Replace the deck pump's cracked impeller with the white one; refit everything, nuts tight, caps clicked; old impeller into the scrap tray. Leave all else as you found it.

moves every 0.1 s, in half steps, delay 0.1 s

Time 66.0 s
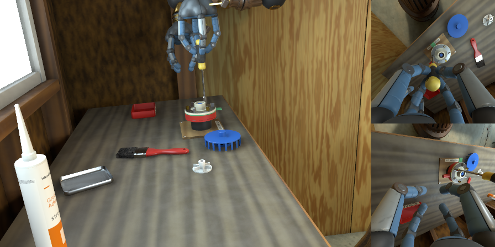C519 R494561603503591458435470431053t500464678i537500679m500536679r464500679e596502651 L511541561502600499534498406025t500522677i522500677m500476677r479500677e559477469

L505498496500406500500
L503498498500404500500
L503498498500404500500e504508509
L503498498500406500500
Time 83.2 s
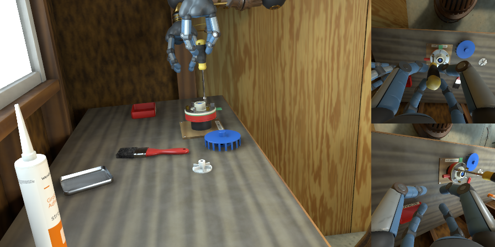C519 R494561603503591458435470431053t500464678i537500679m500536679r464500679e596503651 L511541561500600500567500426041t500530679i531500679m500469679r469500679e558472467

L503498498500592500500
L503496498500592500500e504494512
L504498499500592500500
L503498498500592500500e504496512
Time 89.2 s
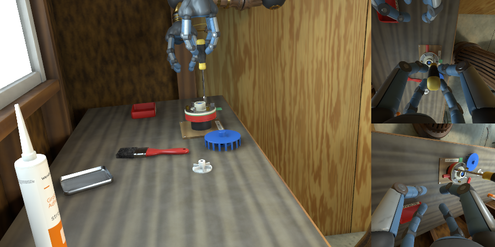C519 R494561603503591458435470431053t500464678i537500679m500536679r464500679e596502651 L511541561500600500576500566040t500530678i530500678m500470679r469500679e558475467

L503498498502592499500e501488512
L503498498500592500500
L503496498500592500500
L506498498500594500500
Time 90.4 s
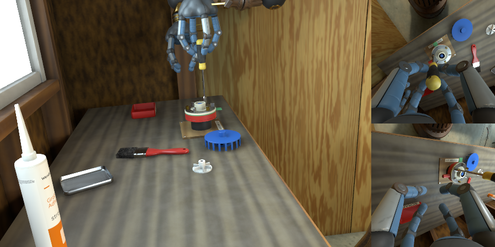C519 R494561603503591458435470431053t500464678i537500679m500536679r464500679e596502651 L511541561500600500515500401041t500530678i530500678m500469679r469500679e558471467

L505498496500592500500e502494513
L505498496501594502500
L503496498501594502500
L503498498500592500500e503496515
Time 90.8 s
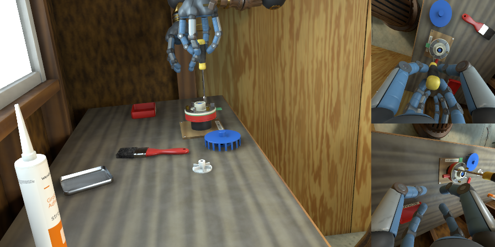C519 R494561603503591458435470431053t500464678i537500679m500536679r464500679e596503651 L511541561500600500447500415041t500530678i530500678m500469679r469500679e557470466

L503498498500592500500
L503498498500592500500
L503498498501592502500e501496512
L503498498501592502500
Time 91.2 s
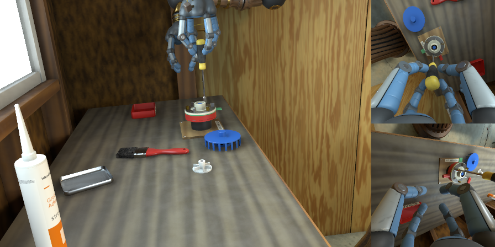C519 R494561603503591458435470431053t500464678i537500679m500536679r464500679e596502651 L511541561500600500404500470041t500530678i530500678m500469679r469500679e557469466

L503496498501592502500t500497500i497500500m500503500r503500500
L505498496500592500500t500496500i496500500m500504500r504500500e504500509
L505498496500588500500t500496500m500504500r505500500
L503498498500558500500t500496500i496500500m500505500r505500500
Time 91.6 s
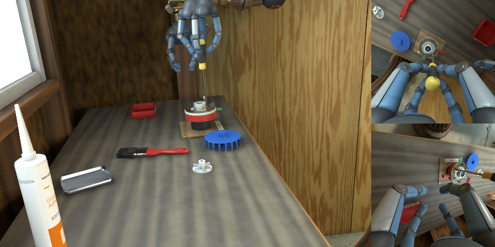C519 R494561603503591458435469431053t500464678i537500679m500536679r464500679e596502651 L511541561500600500408500538034t500527679i527500678m500472679r472500679e557468466

L504498499500516500500t500496500i496500500m500505500r505500500
L503496498501468502500t500498499i496500498m500504498r504500498
L503498498501428502500t500493496i488500494m500512494r512500494e501500512
L503498498500410500500t500487492i480499488m500520488r520500488
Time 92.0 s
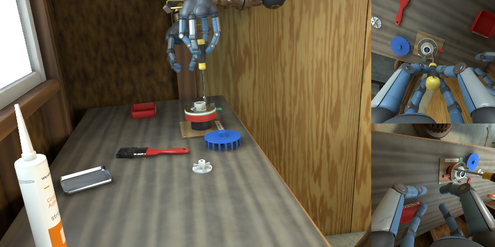C519 R494561603503591458435470431053t500464678i537500679m500536679r464500679e596502651 L511541561500600500402500522029t500524678i524501678m500476678r476500678e557469466

L503496498500406500500t500486492i479499488m500521488r521501488
L503496498500406500500m500519489e503502518
L503496498500406500500i480498489
L504496499500408500500
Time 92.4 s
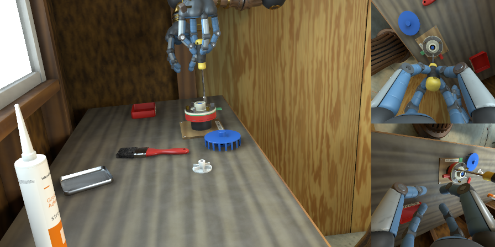C519 R494561603503591458435470431053t500464678i537500679m500536679r464500679e596502651 L511541561500600500412500452026t500523677i523501677m500477677r477499678e557469466

L506496498500408500500e503502515
L505496496500408500500
L502496496500408500500
L503498498500406500500e503500515
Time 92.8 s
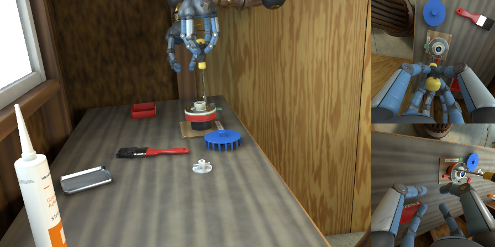C519 R494561603503591458435470431053t500464678i537500679m500536679r464500679e596502651 L511541561500600500465500407026t500523677i523501677m500477677r477499678e558471467

L504498499500406500500
L503498498500408500500
L503498498500408500500
L503498498500408500500i480497489r520503489e505506511
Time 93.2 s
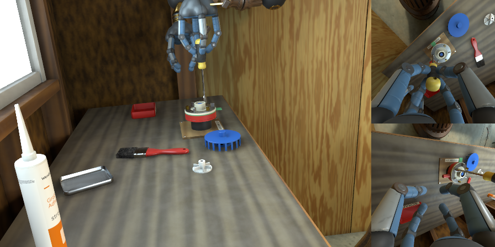C519 R494561603503591458435470431053t500464678i537500679m500536679r464500679e596503651 L511541561500600499534499406026t500523677i524501677m500477677r477499678e558471467

L505498496500408500500
L505498496500406500500e504504509
L503498498501406502500
L503496498501408502500e501502512
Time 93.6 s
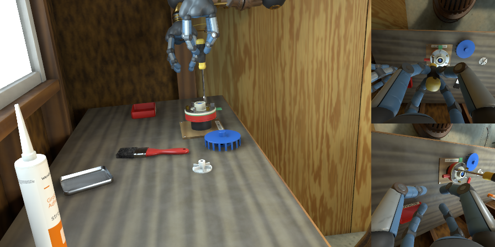C519 R494561603503591458435469431053t500464678i537500679m500536679r464500679e596502651 L511541561500600500588500452026t500523677i523501677m500477677r477499678e558472467

L503496498500408500500
L503496498500408500500
L503496498500408500500e504502512
L503498498501408502500
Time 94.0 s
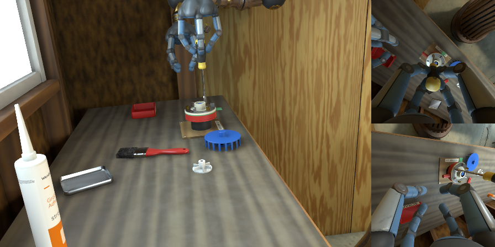C519 R494561603503591458435470431053t500464678i537500679m500536679r464500679e596502651 L511541561501600499598499520026t500523677i523501677m500477677r477499678e558473467

L503498498501406502500
L505498496500406500500e504504509
L505498496500408500500
L503496498501408502500
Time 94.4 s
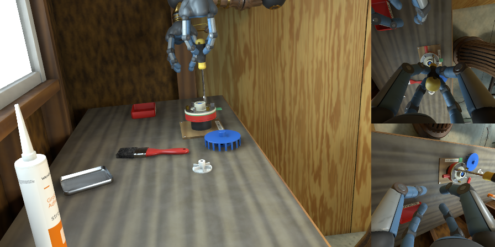C519 R494561603503591458435470431053t500464678i537500679m500536679r464500679e596502651 L511541561501600500561500579026t500523677i523501677m500477677r477499678e558474467

L504498499501408502500
L503498498500408500500
L505498496500414500500
L503498498500446500500t500488494i480496489m499519490r520504489
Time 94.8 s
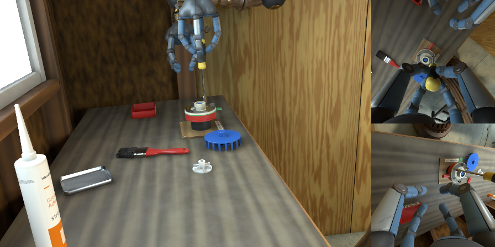C519 R494561603503591458435470431053t500464678i537500679m500536679r464500679e596502651 L511541561500600500496500600026t500523677i523501677m500477677r477499678e559478467

hold
hold
L505496496500500503500
hold
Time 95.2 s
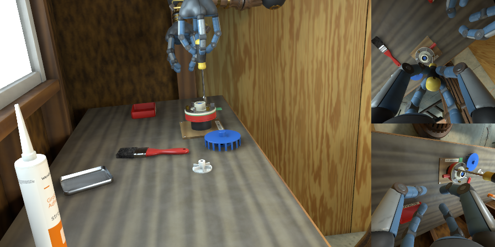C519 R494561603503591458435470431053t500464678i537500679m500536679r464500679e596502651 L511541561500600500488500599026t500523677i523501677m499477677r476500678e559478467

hold
hold
L503496498500506500500t500485491i477497486m501522487r524503485
L503494498500512500500t500483490i473497484m501525485r527503483
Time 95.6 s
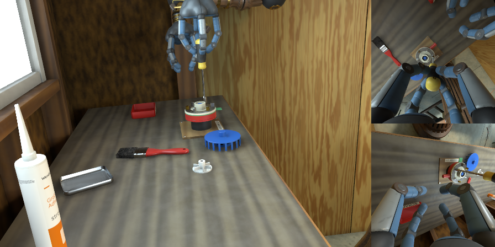C519 R494561603503591458435470431053t500464678i537500679m500536679r464500679e596502651 L511541561500600500490500599026t500523677i523501677m499477677r476500678e559478467

L503492498t500482489i473497483m501526484r528503482
L503488498t500482490m500526484
L503482498
L503478498500504500500
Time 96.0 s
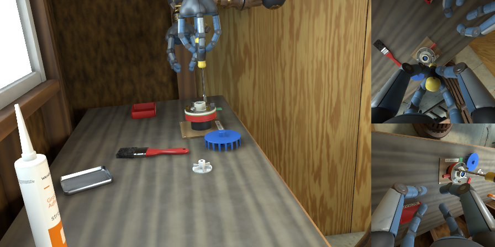C519 R494561603503591458435470431053t500464678i537500679m500536679r464500679e596502651 L511539561500600500493500600026t500522677i523501677m499477677r477500677e558477467

L506480498500524500500
L508486497501548502500e498480501
L505488494501570502500e498476494
L504486492501586502500e498478497
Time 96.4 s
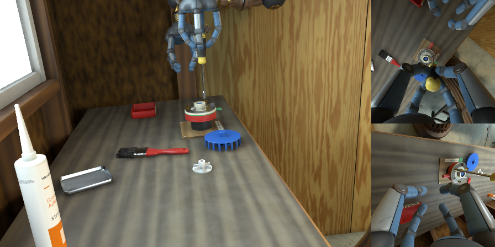C519 R494561603503591458435469431053t500464678i537500679m500536679r464500679e596502651 L511536561499600501527500596026t500522677i523501677m499477677r477500677e558474465

L505486489502594503500e497490492
L502486486502594503500e498492487
L501488482504594505500e496494478
L503492478503596508500e495496469
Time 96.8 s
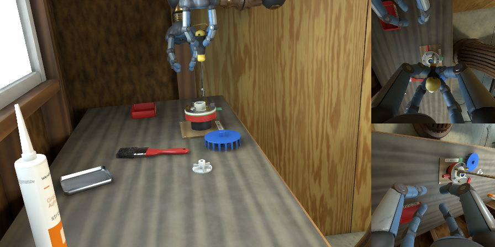C519 R494561603503590458435469431053t500464678i537500679m500536679r464500679e596502651 L511533558498600504584500555026t500522677i523501677m499477677r477500677e556471460

L503496473504598509500e494502462
L502498472504596512500e495504459
L499498471504594512500e496502461
L498500470502594513500e497504462
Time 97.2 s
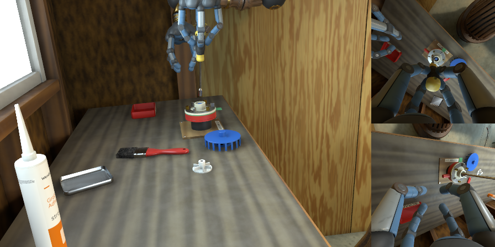C519 R494561603503591458435469431053t500464678i537500679m500536679r464500679e596502651 L511533553494599510598508484026t500522677i523501677m499477677r477500677e555472449

L498500470501592514500e499506461
L498500470500592517500e499502458
L498502470499592518500e498500464
L496500471497592520500e502500462
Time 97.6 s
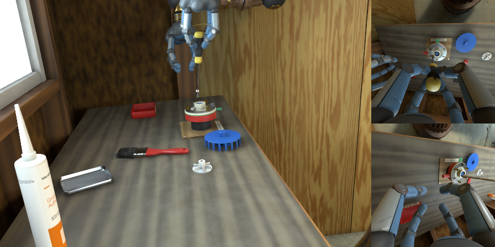C519 R494561603503591458435469431053t500464678i537500679m500536679r464500679e596502651 L509534547490598516563518424026t500522677i523501677m499477677r477500677e554472438

L496500471497592522500e502500462
L496500471495592524500e503498460
L496502471495592524500e502500466
L494500475493590525500i473497483m501526484e504498468
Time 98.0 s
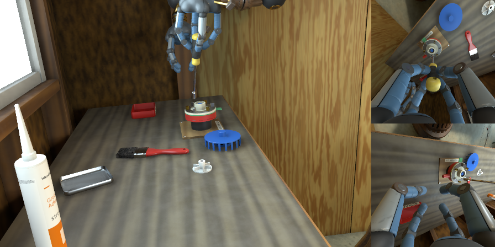C519 R494561603503591458435469431053t500464678i537500679m500536679r464500679e596502651 L507535541486597521495521402026t500522677i523501677m499477677r477500677e555471428

L492502476492588526500e502498476
L493502478491586524500e503500478
L496504481491586524500e501494484
L495506484489586525500
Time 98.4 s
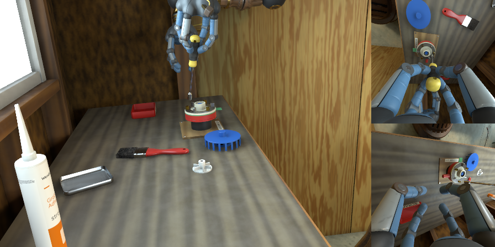C519 R494561603503591458435470431053t500464678i537500679m500536679r464500679e596502651 L505536537483595525432507427026t500522677i523501677m499477677r477500677e556470421

L496506488486588525500
L499508496484588526500e500498503
L502508499484588526500e497490510
L503508498483590525500e497490510
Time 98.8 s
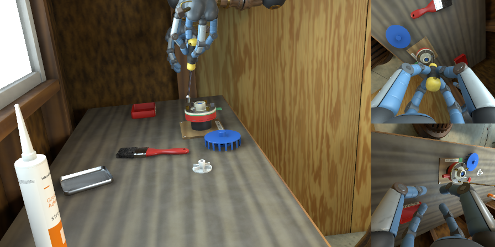C519 R494561603503591458435470431053t500464678i537500679m500536679r464500679e596502651 L504538536482595526403488477026t500522677i523501677m499477677r477500677e556470420

L503506498485582523500e497494510
L503504498489566518500
L503500498494542512500
L503498498498518507500
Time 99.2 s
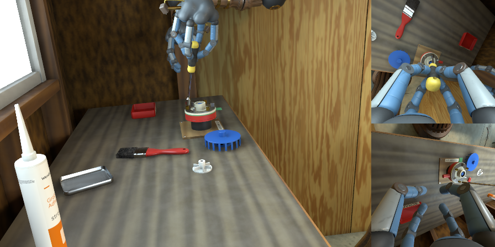C519 R494561603503591458435470431053t500464678i537500679m500536679r464500679e596503651 L504540536482595526410474535026t500522677i523501677m499477677r477500677e556468420

hold
L503498498500500500500
hold
hold
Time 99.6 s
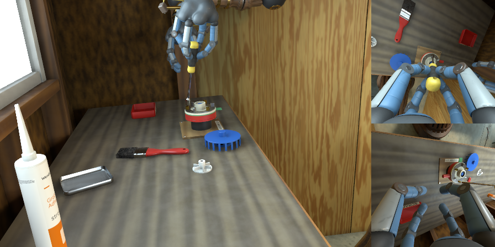C519 R494561603503591458435470431053t500464678i537500679m500536679r464500679e596503651 L504540536482595526411473537026t500522677i523501677m499477677r477500677e556468420

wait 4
L504502502500502500500
L504508505
L502508503
L501504502m502526485r528504482
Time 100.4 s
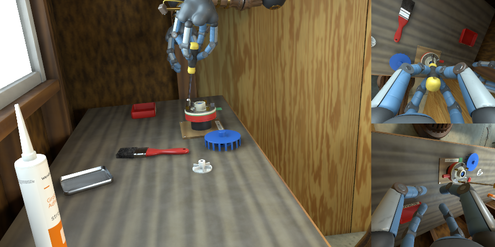C519 R494561603503591458435470431053t500464678i537500679m500536679r464500679e596503651 L504541537483595526411473538026t500522677i523501677m499477677r477500677e556469421

L500498503
L499496506503496500500
L499494508505478496500e497500517
L499494506506466491500
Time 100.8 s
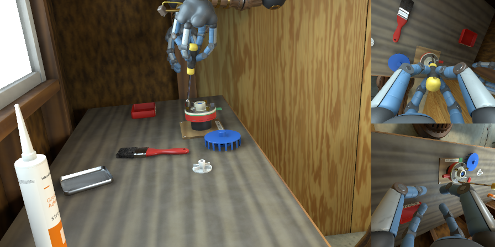C519 R494561603503591458435470431053t500464678i537500679m500536679r464500679e596503651 L503541538482595526410473535026t500523677i523501677m500477677r477500677e555469423

L500494503502494499500
L500498500494532509500
L501498502491556514500e498492511
L499496506488562514500
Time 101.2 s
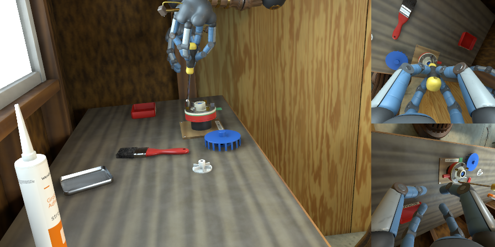C519 R494561603503591458435470431053t500464678i537500679m500536679r464500679e596503651 L502541539483595525412473540026t500523677i523501677m500477677r477500677e555468424

L494492512488544507500
L490490520488514497500
L486492525491472487500
L484492526493438480500e496490592
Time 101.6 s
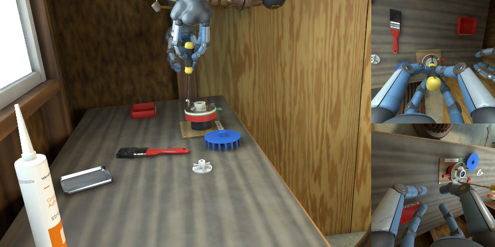C519 R494561603503591458435470430053t500464678i537500679m500536679r464500679e596502651 L500540542488597520424478561026t500523677i523501677m500477677r477500677e554465436

L483494525492422479500e500492599
L487494522491426484500e504494596
L491498519490468490500
L492500516488516494500
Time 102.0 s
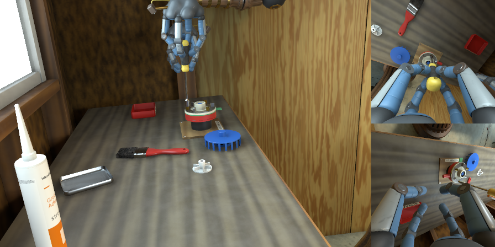C519 R494561603503591458435469431053t500464678i537500679m500536679r464500679e596502651 L496539548495600508402494517026t500523677i523501677m500477677r477500677e555463454

L494500512490552497500
L497502510493564498500
L501502502497532500500
L505498496498490501500
